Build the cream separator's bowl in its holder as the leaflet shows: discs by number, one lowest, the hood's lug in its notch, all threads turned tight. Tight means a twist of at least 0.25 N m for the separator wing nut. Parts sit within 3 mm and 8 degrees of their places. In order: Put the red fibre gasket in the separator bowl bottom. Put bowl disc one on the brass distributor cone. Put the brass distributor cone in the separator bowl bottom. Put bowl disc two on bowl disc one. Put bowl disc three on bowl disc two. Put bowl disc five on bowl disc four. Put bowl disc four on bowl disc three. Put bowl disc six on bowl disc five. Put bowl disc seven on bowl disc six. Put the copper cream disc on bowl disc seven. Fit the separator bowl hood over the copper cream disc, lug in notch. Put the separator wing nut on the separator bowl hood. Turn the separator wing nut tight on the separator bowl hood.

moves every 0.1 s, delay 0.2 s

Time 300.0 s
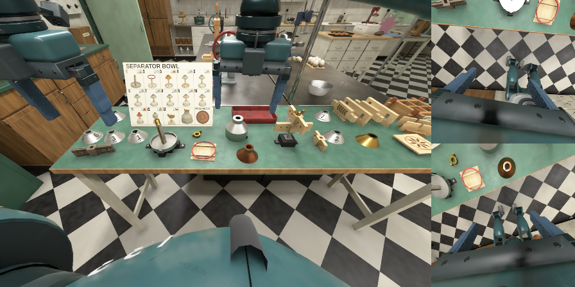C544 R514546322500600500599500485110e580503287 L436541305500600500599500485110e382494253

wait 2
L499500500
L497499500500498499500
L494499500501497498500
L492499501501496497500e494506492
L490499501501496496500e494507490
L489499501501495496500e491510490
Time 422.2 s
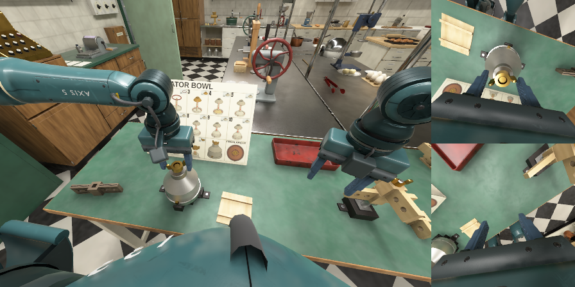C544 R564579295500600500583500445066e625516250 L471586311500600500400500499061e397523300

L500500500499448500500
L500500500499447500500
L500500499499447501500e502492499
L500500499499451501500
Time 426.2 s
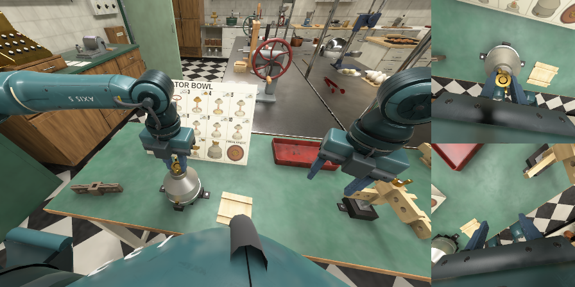C544 R564579295500600500583500445066e625516251 L471586311500600500596500472029e397530302

L500500500501552499500e499501499
L500500500501549500500
L500500501500531500500
hold
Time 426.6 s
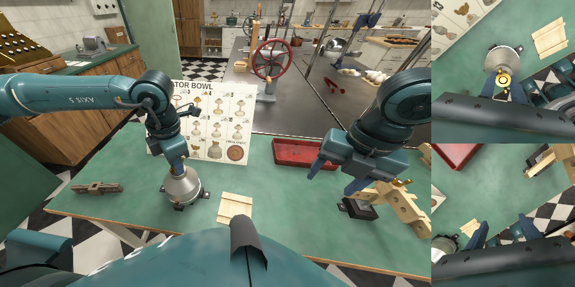C544 R564579295500600500583500445066e625516251 L471586311500600500548500412029e397531302

hold
L500500500500500500500
L500500500500499500532
L500500500500492500500
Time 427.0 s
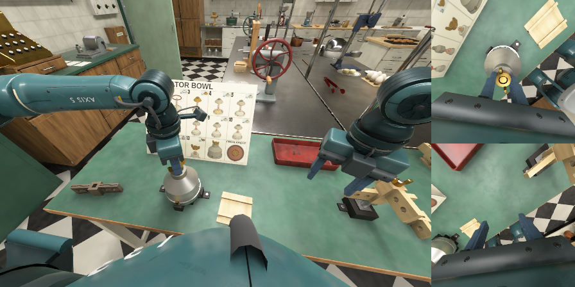C544 R564579295500600500583500445066e625516251 L471586311500600500531500405029e397532302

L500500500500482500500
L500500500500468500500
L500500500499456500500
L500500500499451500500e500494499
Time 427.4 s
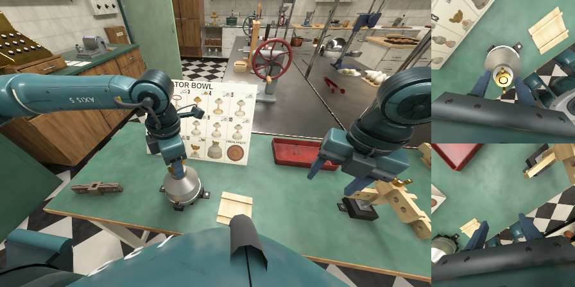C544 R564579295500600500583500445066e625516251 L471586311500600500550500413057e397531302

L500500500499450500500
L500500500499451500500
L500501500499450500500
L500500500499450501500
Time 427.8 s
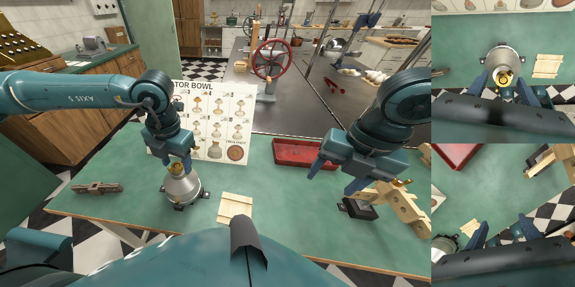C544 R564579295500600500583500445066e625516251 L471586312500600500595500469061e397530302

L500500500499450501500e501494500
L500500500500450500500
L500500499500450500500
L500500499499450500500
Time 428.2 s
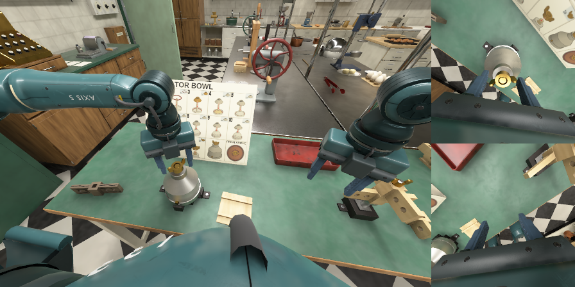C544 R564579295500600500583500445066e625516251 L471586312499600500590501543061e397529302

L500500500499451500500e501495499
L500500501500451500500
L500500500500450500500
L500500500499450500500
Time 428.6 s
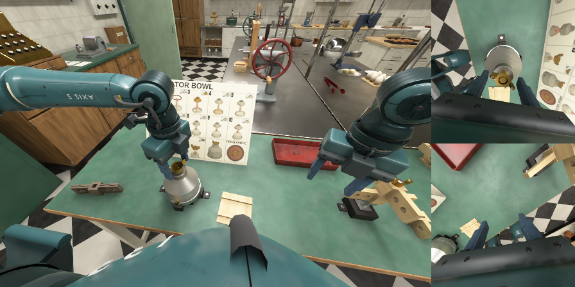C544 R564579295500600500583500445066e625516251 L471586312500600500527500596061e397527301

L500500500499450500500e501494499
L500500500500450501500
L500500500500451501500
L500500500499450500500
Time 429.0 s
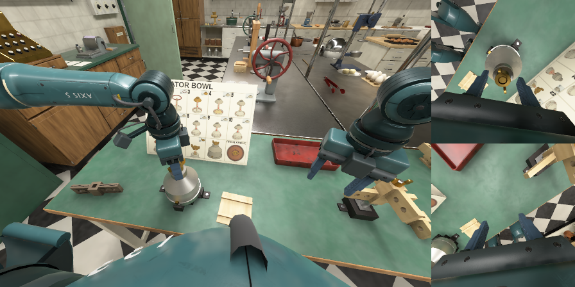C544 R564579295500600500583500445066e625516250 L471586312500600500462500592061e397526301

L500500500499450500500
L500500500499450500500e502494499
L500500500500454500500
L500500500500471500500
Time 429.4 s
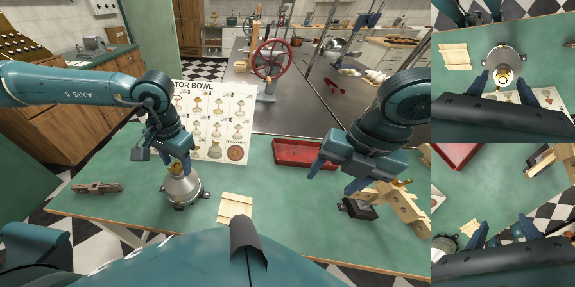C544 R564579295500600500583500445066e625516251 L471586311500600500409500541061e397525301

hold
hold
hold
L500499499500500500460
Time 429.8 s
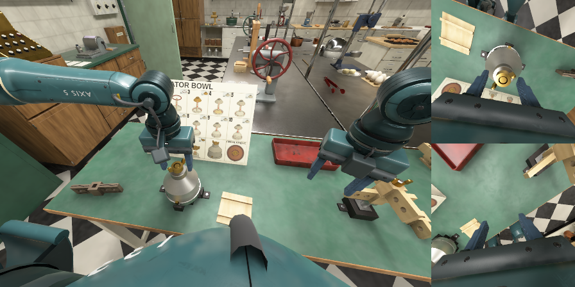C544 R564579295500600500583500445066e625516251 L471586312500600500400500507061e397523301

L500499498500501500460
L500500499500502500460
L500500500500503500460
L500500500500512500460
L500500500500523500466
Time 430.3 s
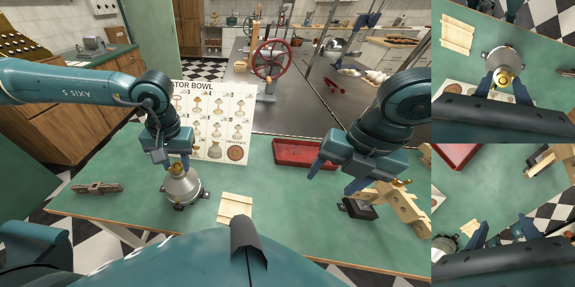C544 R564579295500600500583500445066e625516251 L471586311500600500400500508039e397523301

L500500500501537500500
L500500500501549500500e499501500
L501500500501553500500
L501500500501554500500
